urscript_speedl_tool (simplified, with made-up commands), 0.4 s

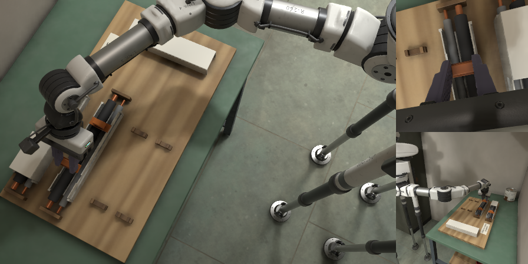R -299 866 191, -21 88 -42, -90 0 44, 29. Base. Camera 961, 0 96 29, 100 0 0

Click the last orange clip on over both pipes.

speedl(in_tool([0.016, -0.010, 0.048, -0.01, -0.11, -0.01]), a=5)
rq_move(255)
set_base([0.000, 0.000, 0.000])
